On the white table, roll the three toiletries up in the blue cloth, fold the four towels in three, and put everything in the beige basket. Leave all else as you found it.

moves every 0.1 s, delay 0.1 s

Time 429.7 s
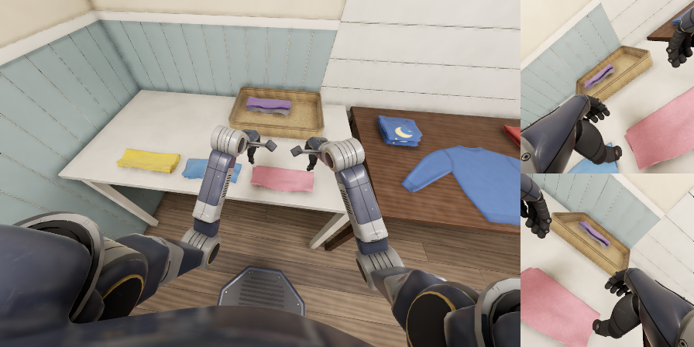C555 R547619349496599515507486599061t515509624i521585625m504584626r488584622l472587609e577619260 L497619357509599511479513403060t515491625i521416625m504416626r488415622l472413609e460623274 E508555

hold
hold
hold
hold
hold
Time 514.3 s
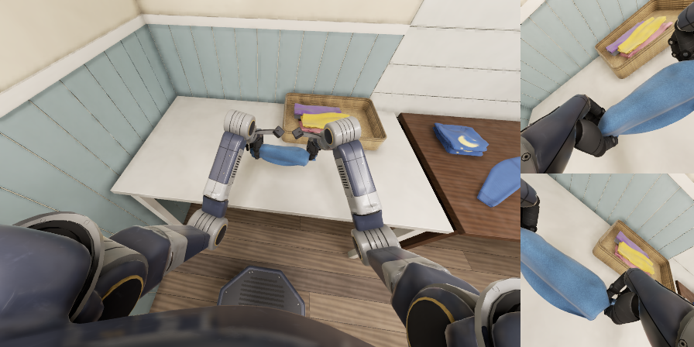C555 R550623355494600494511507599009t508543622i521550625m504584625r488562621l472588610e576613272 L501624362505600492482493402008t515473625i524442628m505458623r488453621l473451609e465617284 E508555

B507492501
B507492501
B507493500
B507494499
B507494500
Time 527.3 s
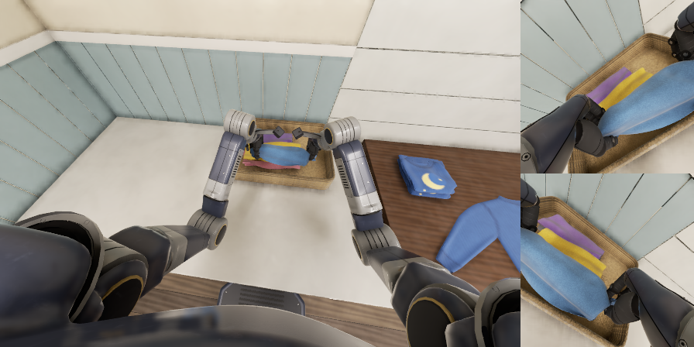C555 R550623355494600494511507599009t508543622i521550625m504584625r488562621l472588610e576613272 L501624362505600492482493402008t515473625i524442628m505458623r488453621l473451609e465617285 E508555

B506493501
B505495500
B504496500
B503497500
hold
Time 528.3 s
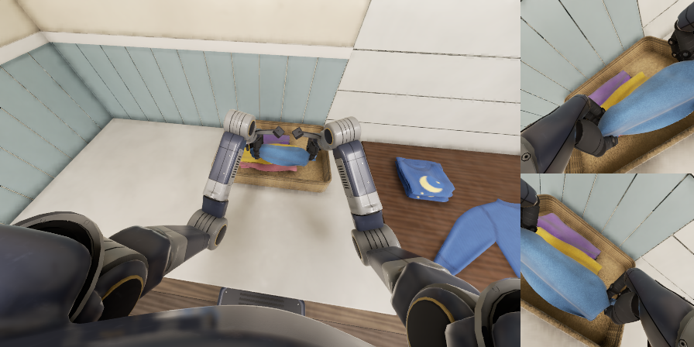C555 R550623355494600494511507599009t508543622i521550625m504584625r488562621l472588610e575613272 L501624362505600492482493402008t515473625i524442628m505458623r488453621l473451609e465617284 E508555

hold
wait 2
R500504500 L500503500
R501509500 L501508500
R501514501499500500500 L501513501499501500500
R501516502 L501515501
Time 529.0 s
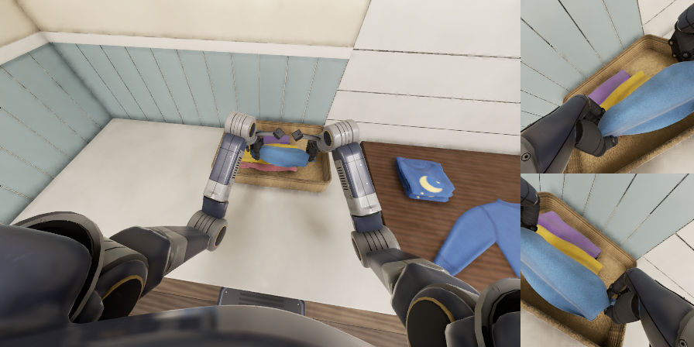C555 R550626355494600493511507599009t508543622i521550625m504584625r488562621l472588610e575614271 L501626362505600492482493402008t515473625i524442628m505458623r488453621l473451609e465617284 E508555

R501517501 L500517500499501500500
R501518500499501500500 L501517500
R501518499 L500516499499501500500
R500517499 L500516498
R500516499499500500500 L500515498
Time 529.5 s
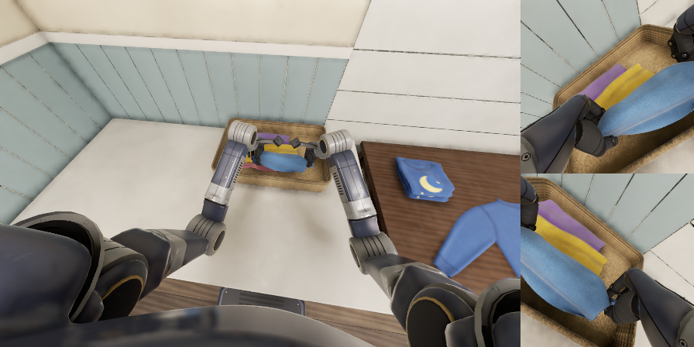C555 R551637356494599492512509599009t508543622i521550625m504584625r488562621l472588610e574617266 L501637363505599489481491402008t516473625i524442628m505458622r488453621l473451609e463619280 E508555

R500514499 L500513498499500500500
R500511499 L500510498
R500507499 L500507498
R500503499500500500500 L500503498
hold
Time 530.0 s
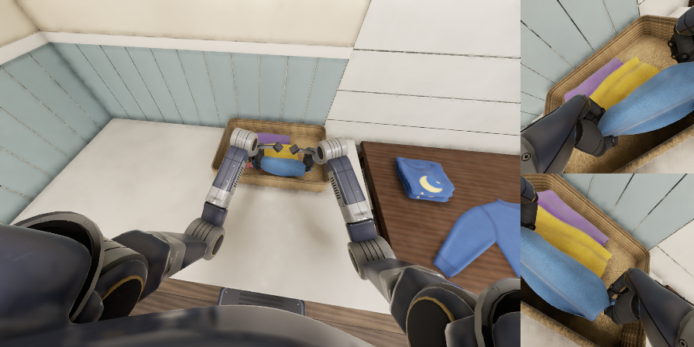C555 R551643356494599491512510599009t508543622i521550625m504584625r488562621l472588610e573618265 L502642362505599488482489402008t516473625i524442628m505458622r488453621l473451609e463620279 E508555

L499499499
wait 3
L500499499
R500498500 L501499500
hold
hold
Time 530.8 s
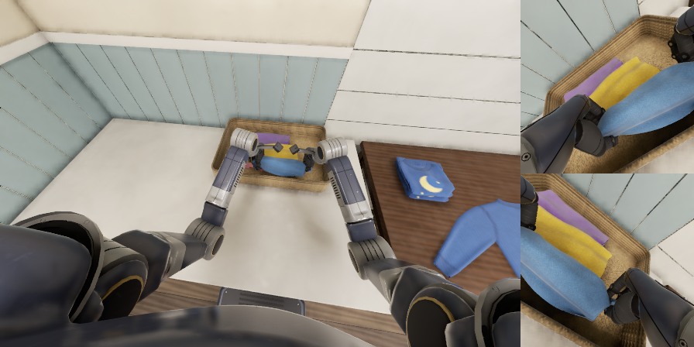C555 R551643356494599490512510599009t508543622i521550625m504584625r488562621l472588610e573618265 L502643363505599488482490402008t516473625i524442628m505458622r488453621l473451609e463620279 E508555

R500499499
hold
R500500499 L499499498
R500502499 L499501498
R500503498 L499503498
R500504497 L499504497
R499505497 L499505497
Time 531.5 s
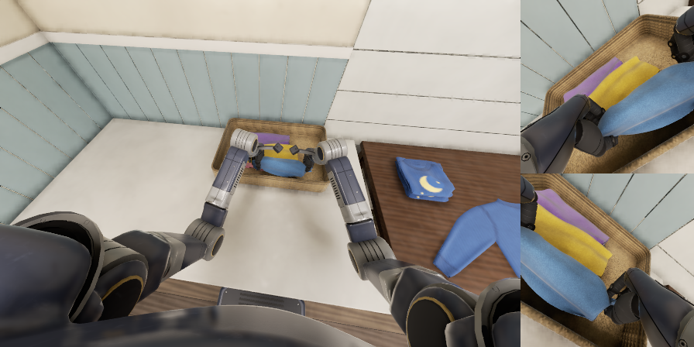C555 R551644356494599490512510599009t508543622i521550625m504584625r488562621l472588610e573618264 L502643362505599488482490402008t516473625i525442628m505458622r488453621l473451609e463620278 E508555

R499505498 L499505497
R500504498 L499504497
R500504498 L500504498
R500504498 L500504498
R500505497 L499504497500502500500
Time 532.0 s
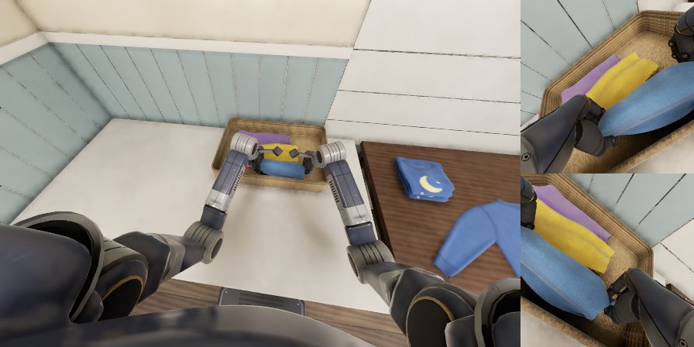C555 R551647355494599491512510599009t508543622i521550625m504584625r488562621l472588610e572619263 L501646362505599489482490402008t516473625i525442628m505459622r488453621l473451609e462621276 E508555

R499505497 L499504497
R499504498 L499504497
R499504498 L500504497
R500504497 L500504497
R500504497 L499504497
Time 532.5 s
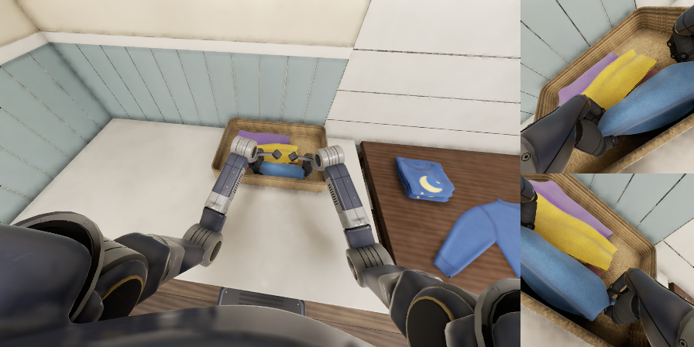C555 R551650354494599490512510599009t508543622i521550625m504584625r488562621l472588610e572620261 L501649361505599488481489402008t516473625i524442628m505459622r488453621l473451609e461622275 E508555

R500503498 L499503497
R499503498 L499502498
hold
hold
hold
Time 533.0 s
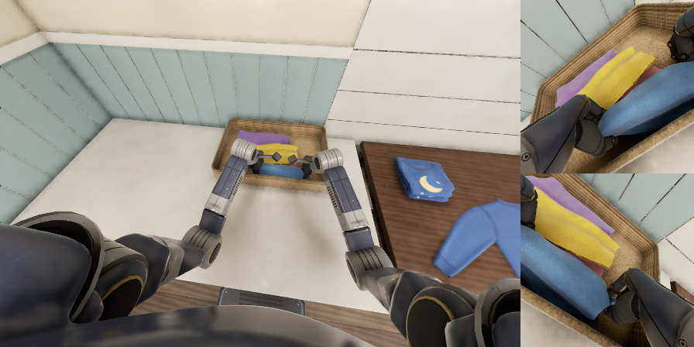C555 R551652353494599490512510599009t508543622i521550625m504584625r488562621l472588610e571621259 L501651360505599488481489402008t516473625i524442628m505459622r488453621l473451609e461622274 E508555

hold
hold
hold
hold
hold
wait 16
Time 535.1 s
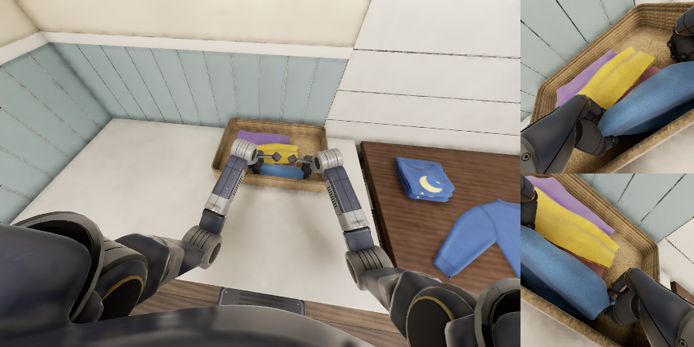C555 R551652353494599490512510599009t508543622i521550625m504584625r488562621l472588610e571621260 L501651360505599488481489402008t516473625i524442628m505459622r488453621l473451609e461622274 E508555

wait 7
R500500500 L500500499
R500502500 L500502499501500499500
R500503499501499500500 L500504499
R500503499 L500504498
R500502499501500500500 L500503499501501500500
L500501499
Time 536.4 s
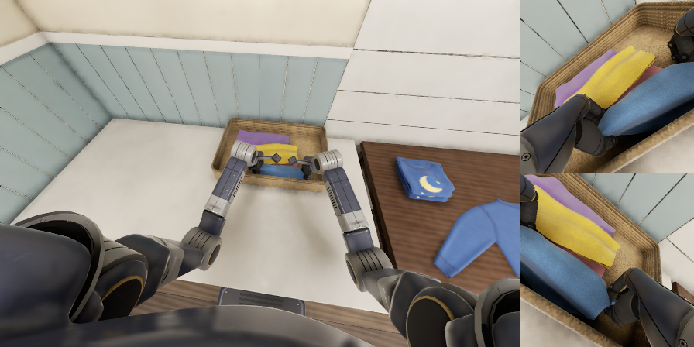C555 R551653353494599491511509599009t508543622i521550625m504584625r488562621l472588610e571621259 L501653360506599489482491402008t516473625i524442628m505459622r488453621l473451609e460623273 E508555

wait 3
R500499500
Rt508512495i499491496m500497500r500502501l500499500 L500499499500500500500t501476492i496516494m499495501r499494501l498495501
Rt507495500i500509501m500492500r500506501l500493501 Lt500492497i497502498m499482503r499487501l497483501
R500499500t507481503i499517501m500489501r500509500l500488500 Lt499505499i498488498m499470504r499479500l499476500
Rt506478503i500521500m500491501 Lt500510500i499486499m500478502r500479500l500482500
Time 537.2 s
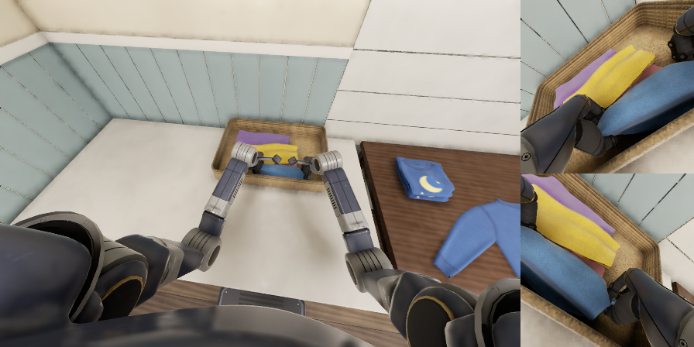C555 R551653354494599492511509599010t511541622i522554626m504578625r488566622l473581611e571621259 L501653360505599490482491402012t515470624i523440627m504447624r487444622l470441611e460623273 E508555

R500500500499500500500t502483502i499518498m500495500r500504500l500494498 Lt500511501i499485499m501487500l501492499
Rt500494500i499509499l500499499 L499498500t500505500i499493499m500494499r501492500l501495499
R500499499i500502500 L499499500499500500500t500501500i499499499r501496499l501496499
R500499499i500498501 Lt500499500m500497500r500497499
L500499500m500497500
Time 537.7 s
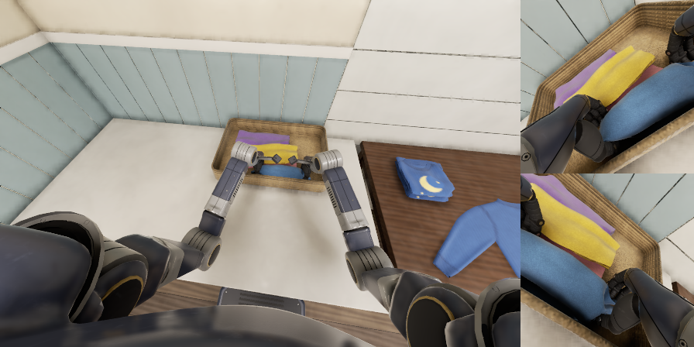C555 R551653354494599491511510599035t515522624i521573625m504571625r488571622l473574610e571621259 L501653360505599489482490402039t515480624i521426625m504428625r488426621l472425609e461623273 E508555

R500499500i500499500 Lr500499500
Lm500498501
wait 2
Lr500501501
R500499500
hold
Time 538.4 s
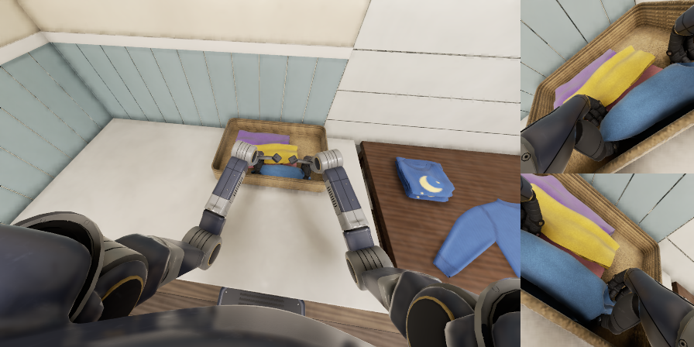C555 R551653354494599491511510599034t515522624i521571625m504571625r488572622l473574610e571621260 L502653360505599489482490402039t515480624i521426625m504426626r488425622l472424609e461623273 E508555

Lr499501500
Lm500499500
Lm500499500
Lm501500500
Lm501500500
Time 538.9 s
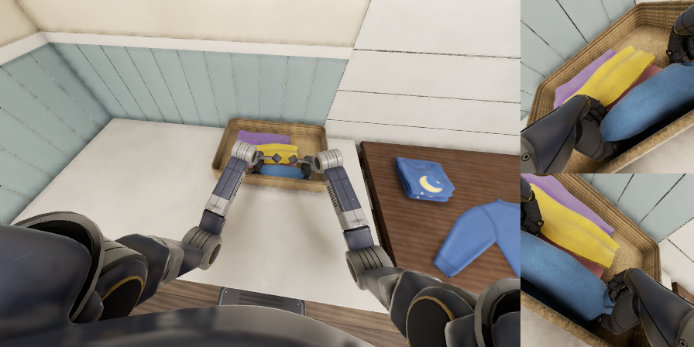C555 R551653354494599491511510599034t515522624i521571625m504571625r488572622l473574610e571621260 L502652360505599489482490402039t515480624i521426625m504426625r487426622l472424609e461623273 E508555

R500500499499500500500 Lm499500500
Lm499500500
hold
hold
Lr500500499
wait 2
Lr501500500
hold
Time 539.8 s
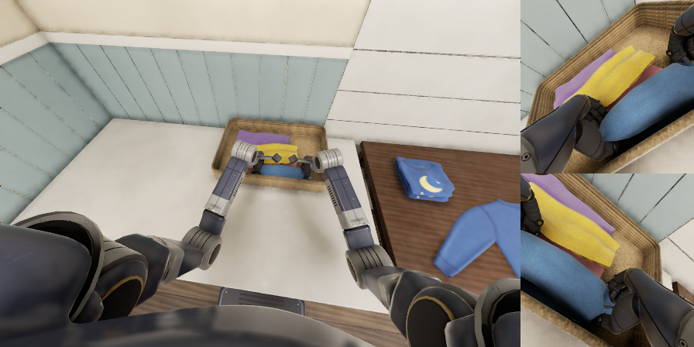C555 R551653354494599490511511599034t515522624i521571625m504571625r488572622l473574610e571620260 L502653360505599489482490402038t515480624i521426625m504427625r488426621l472424609e461623273 E508555

hold
Lm501499500
Lr500500501
hold
Lm500499500r499500501
Lr499500500
hold
Lm499499500
hold
hold
hold
hold
Lm500500501
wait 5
R501497499 L496497499
R503494499 L493495499499500500500m501499500r500499499
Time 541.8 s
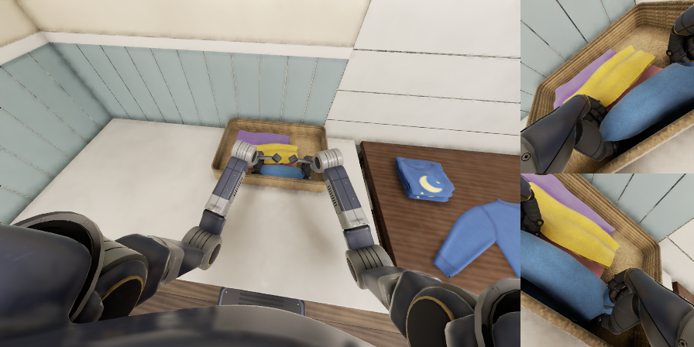C555 R551653354494599490511511599034t515522624i521571625m504571625r488572622l473574610e571620260 L501652360505599489482490402038t515480624i521426625m504427626r487426622l472424609e461623273 E508555

R505491499 L491493500
R505490498500501500500 L490491500
R504489499 L490490500r500500501
R503488499 L490489500m499500500
R502487499 L491488500
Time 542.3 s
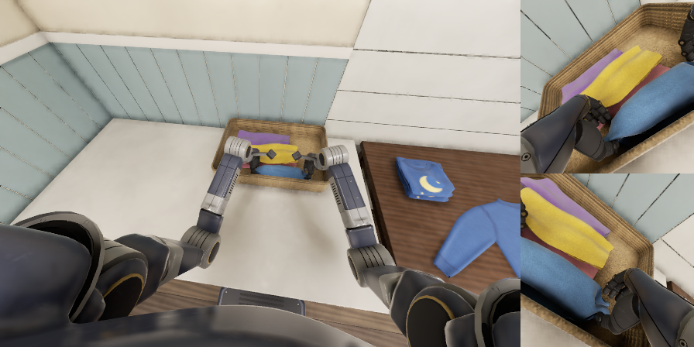C555 R554648354494599490512511599034t515522624i521571625m504571625r488572622l473574610e572620261 L496648361505599488482489402039t515480624i521426625m505426626r487426622l472424609e460623274 E508555

R501487499 L492488500
R501487499 L493488500
R500487498e506496505 L494487500
R500486498 L495486499501500500500
R500486498501500499500 L496487499
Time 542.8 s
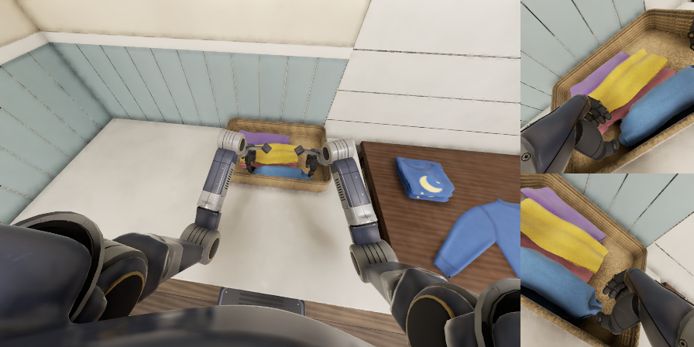C555 R555641354494599490512511599034t515522624i521571625m504571625r488572622l473574610e575618263 L492641361505599489482490402039t515480624i521426625m504426626r487426622l472424609e460622276 E508555

R499488497 L497487499
R499489497 L497488498501500500500
R500490498 L498491499
R500493498 L499493499
hold
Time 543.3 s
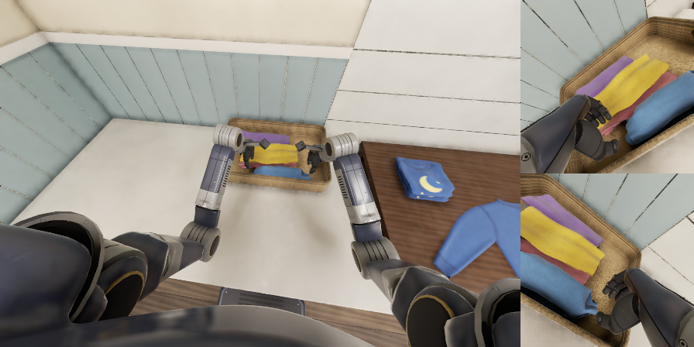C555 R555635353494599491512510599034t515522624i521571625m504571625r488572622l473574610e575617265 L491636361505599490482491402039t515480624i521426625m504426626r487426622l472424609e460621277 E508555

hold
R499499499501500500500
hold
R500499499
hold
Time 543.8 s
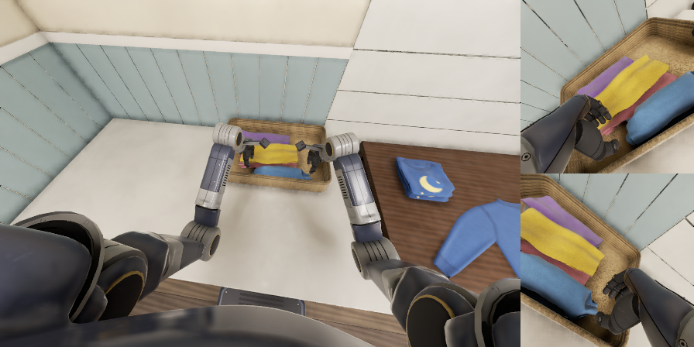C555 R554635353494599492512509599034t515522624i521571625m504571625r488572622l473574610e575617265 L491635361505599490482491402039t515480624i521426625m504426626r487426622l472424609e460621278 E508555

R500495498t500493500i500507500m500507500r500507500l500507499 L498495498t500507500i500494500m500494500r500494500l500494500
R501484494502499500500t500485500i500515500m500515500r500513500l500515499 L494484496502500500500t500515500i500485500m500486500r500487500l500485500
R501474491504499500500t500483500i500516500m500516500r500513500l500516499 L491474494504500499500t500515500i500486500m500486500r500487500l500486499
R501471489504500500500t500489500r500512500 L490471493504500499500i500491500r500490499
R501471489504500500500t500495500 L490471493504500500500
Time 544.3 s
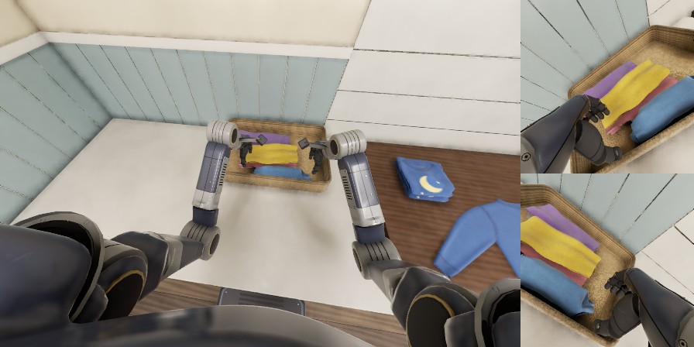C555 R555627350494600496511505599065t515507624i521587626m504587625r488585622l472591609e575617264 L488627359506600494482495402066t515494625i521412626m504413626r487413622l472410609e460621278 E508555

R501472490503500500500 L491472494504500500500r500498500
R501477492503500500500 L492477495
R500488496 L496487497501500500500
R500496498
R500499499 L500500499
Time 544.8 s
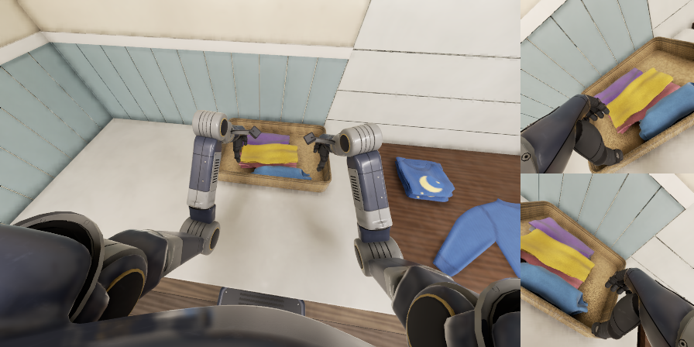C555 R555616347494600501511500599070t515504624i521589625m504589625r488590622l472592608e576616266 L485616358506600499482500402070t515496624i521411626m504411626r487410622l473411609e460620281 E508555

hold
hold
R507499494501499500500t500498500i500503500m500503500r500502500l500502499 L490499497501501499500t500503500i500497500m500497500r500497500l500495498
R515498488502497500500t500490500i500510500m500511500r500510500l500508497 L479498495503502499500t500510500i500490500m500490500r500490500l500493497
R521496484504497500500m500510500 L470497492504502499500t500509500l500493497
R525495481505496500500 L464496491504502499500l499493497
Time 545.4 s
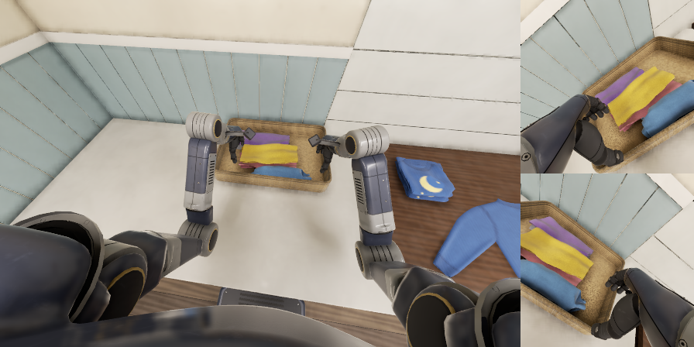C555 R559616345494600502509499600077t515501625i521593626m504593625r488594622l473593608e577618263 L480616357507600501480502402079t515500625i521406626m504407626r487406622l473409608e458621279 E508555

R527496480504496499500 L462496492504502499500
R527497480504496499500 L461496492505502499500l499494498
R527497480505496500500 L462497492505502499500
R527496480505496500500 L463497492504502499500
R525496482504496500500 L465496492504502499500
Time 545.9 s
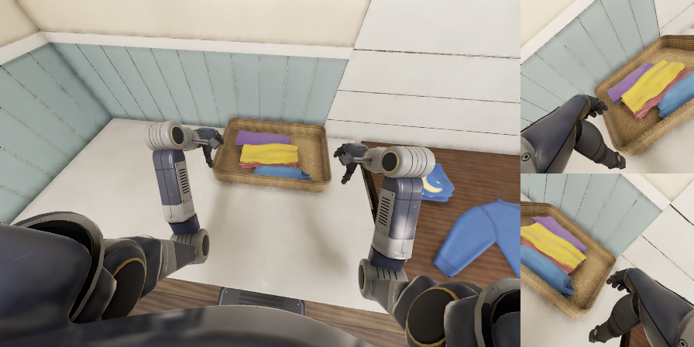C555 R574614335495599511502489599090t515494624i521599625m504599625r488600622l473598606e576622251 L460614353510599509477511403090t515506624i521401626m504401626r487400622l473401605e452623273 E508555

R522497484503497500500 L469497493504502499500
R516497487502497500500 L476498494503502499500
R511498491502498499500 L483499496
R506499495 L492499498
R502499498500500500500 L497499499
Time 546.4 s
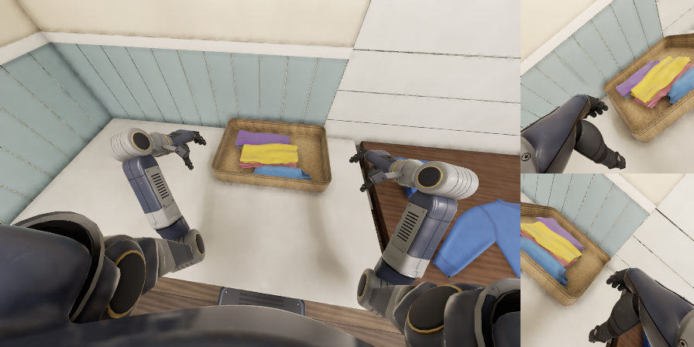C555 R584612327495598517496483598090t515494624i521599625m504599625r488600622l473598606e575624245 L445613351512598515473517405090t515506624i521401626m504401626r487400622l472401605e449624272 E508555

hold
R500500499
hold
B494500500
B483500500
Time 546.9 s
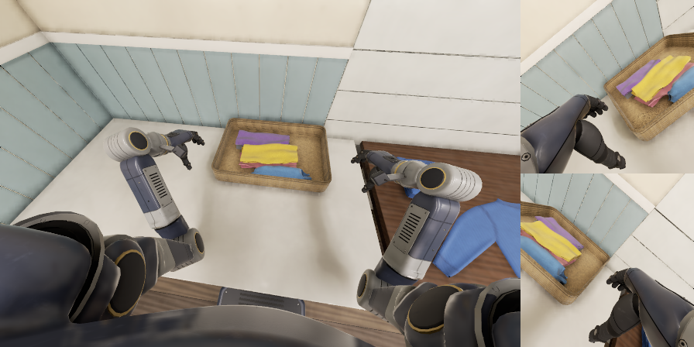C555 R585613326495598517496483598090t515494624i521599625m504599625r488600622l473598606e575624244 L444613350512598514473517405090t515506624i521401626m504401626r487400622l472400605e449624272 E508555

L500498496501500500500 B471501500
B460501500
B451501500
B444501500
B440501500
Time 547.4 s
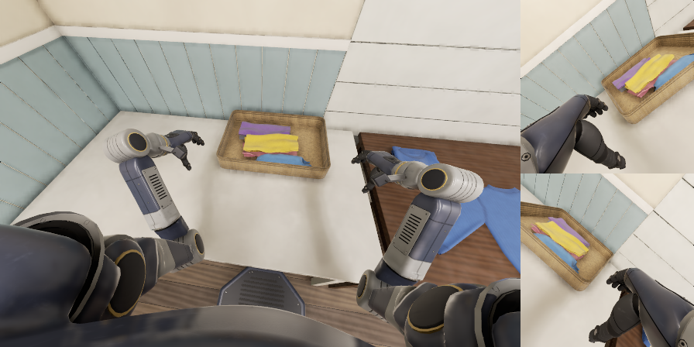C555 R585612326495598517496483598090t515494624i521599625m504599625r488600622l473598606e575624244 L444613350512598515474518405090t515506624i521401626m504401626r487400622l472400605e449624272 E508555

B438501500
B438502500
B441502500
B446501500
B453501500
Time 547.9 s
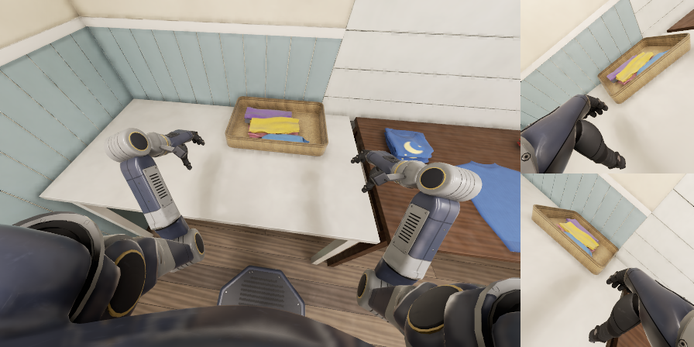C555 R585612327495598517496483598090t515494624i521599625m504599625r488600622l473598606e576624248 L444612351512598515474518405090t515506624i521401626m504401626r487400622l472400605e450624276 E508555

B462501500
B473501500
B485500500
hold
hold
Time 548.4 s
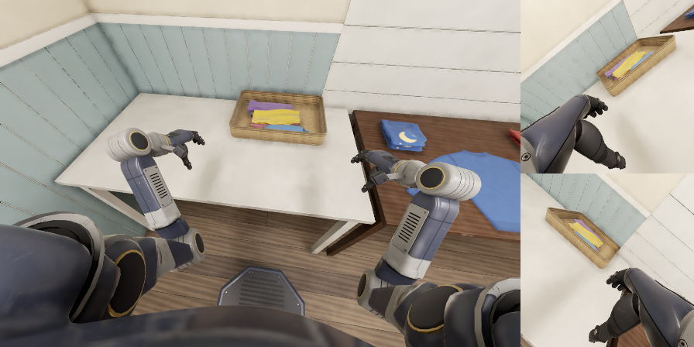C555 R585612328495598517496482598090t515494624i521599625m504599625r488600622l473598606e576624246 L444612351512598515474518405090t515506624i521401626m504401626r487400622l472400605e449624274 E508555

hold
hold
hold
hold
hold
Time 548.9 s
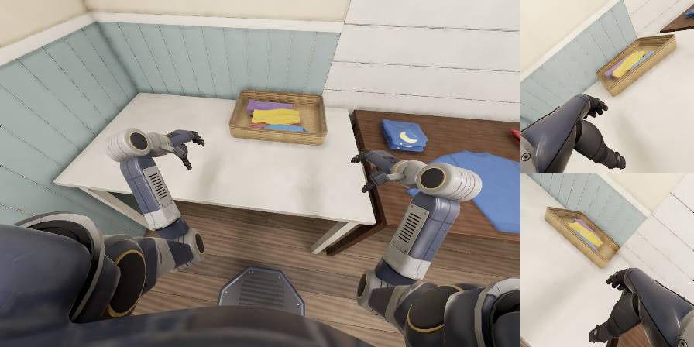C555 R585612327495598517496483598090t515494624i521599625m504599625r488600622l473598606e575624245 L444613351512598515473518405090t515506624i521401626m504401626r487400622l472400605e449624273 E508555

hold
hold
hold
hold
hold
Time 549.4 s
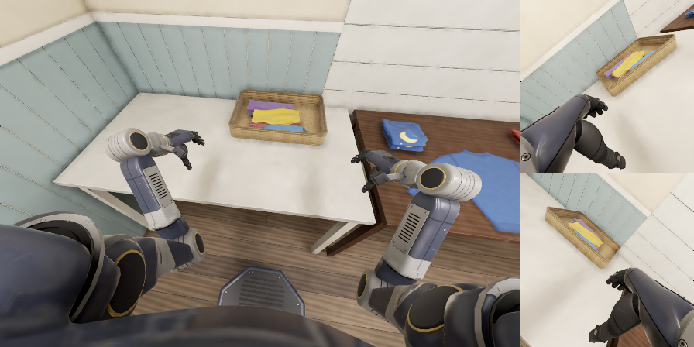C555 R585612327495598517496483598090t515494624i521599625m504599625r488600622l473598606e575624245 L444613351512598515473518405090t515506624i521401626m504401626r487400622l472400605e449624272 E508555

hold
hold
hold
hold
hold
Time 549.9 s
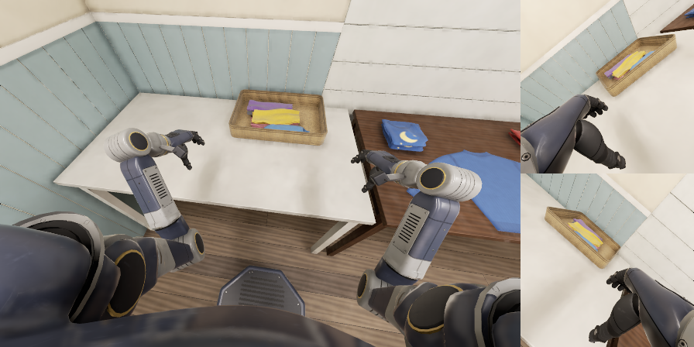C555 R585612327495598517496483598090t515494624i521599625m504599625r488600622l473598606e575624245 L444613351512598515473518405090t515506624i521401626m504401626r487400622l472400605e449624272 E508555

hold
hold
hold
hold
hold
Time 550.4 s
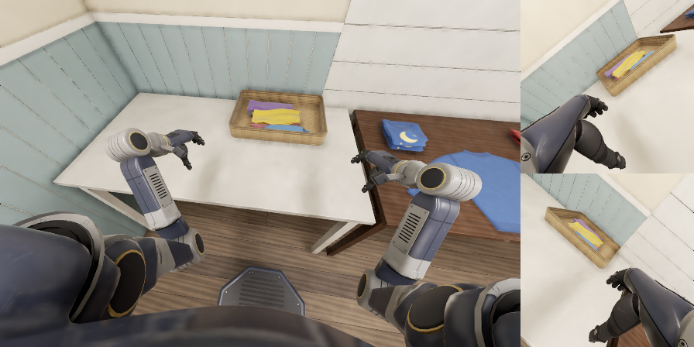C555 R585612327495598517496483598090t515494624i521599625m504599625r488600622l473598606e575624245 L444613351512598515473518405090t515506624i521401626m504401626r487400622l472400605e449624272 E508555

done
